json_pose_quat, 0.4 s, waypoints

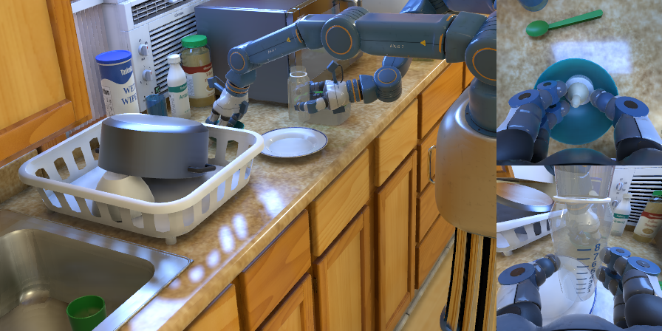R 552 16 109, 87 46 -14, 47 -88 0, 48, tips 0 -36 116, 15 34 117, -15 34 117. L 748 94 45, 42 -4 -91, -11 -99 0, 27, tips 0 26 116, 16 -24 118, -15 -24 117. Camera -272 1563 771, 49 -76 -43, -86 -51 -8
{"right": {"position": [0.552, 0.016, 0.109], "rotation": [0.159, -0.733, -0.182, -0.636], "gripper": 0.048, "thumb": [0.000, -0.036, 0.116], "index": [0.015, 0.034, 0.117], "middle": [-0.015, 0.034, 0.117]}, "left": {"position": [0.748, 0.094, 0.045], "rotation": [0.011, 0.975, -0.052, 0.217], "gripper": 0.027, "thumb": [0.000, 0.026, 0.116], "index": [0.016, -0.024, 0.118], "middle": [-0.015, -0.024, 0.117]}}

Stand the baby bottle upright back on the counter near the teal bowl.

{"right": {"gripper": 0.033, "thumb": [0.000, -0.012, 0.106], "index": [0.016, 0.014, 0.109], "middle": [-0.015, 0.014, 0.109]}, "left": {"position": [0.748, 0.094, 0.051], "gripper": 0.030, "thumb": [0.000, 0.028, 0.116], "index": [0.015, -0.025, 0.118]}}
